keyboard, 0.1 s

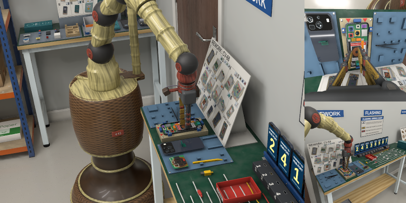R 75 929 1523, -3 99 15, -20 -16 97, 19. Base. Camera 1782, -3 48 88, 100 7 0

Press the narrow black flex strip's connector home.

-
